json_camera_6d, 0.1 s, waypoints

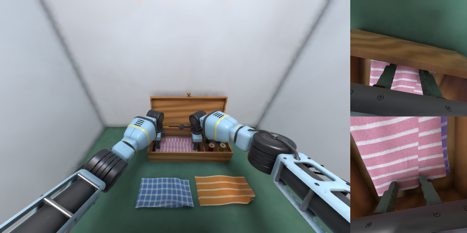R 118 175 716, 1 79 61, 0 -61 79, 44. L -101 168 725, 0 79 61, 1 -61 79, 44. Base. Head 0 38. Camera 609, 0 -79 -62
{"right": {"position": [0.118, 0.175, 0.716], "rotation": [-1.000, 0.002, 0.007, 0.004, -0.613, 0.790], "gripper": 0.044}, "left": {"position": [-0.101, 0.168, 0.725], "rotation": [-1.000, -0.005, 0.009, 0.010, -0.613, 0.790], "gripper": 0.044}, "base": [0.000, 0.000, 0.000], "head": [-0.002, 0.663]}

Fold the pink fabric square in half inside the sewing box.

{"right": {"position": [0.118, 0.177, 0.717], "rotation": [-1.000, 0.000, 0.003, 0.002, -0.617, 0.787], "gripper": 0.044}, "left": {"position": [-0.101, 0.171, 0.727], "rotation": [-1.000, -0.005, 0.009, 0.011, -0.613, 0.790], "gripper": 0.044}, "base": [0.000, 0.000, -0.001], "head": [-0.004, 0.663]}
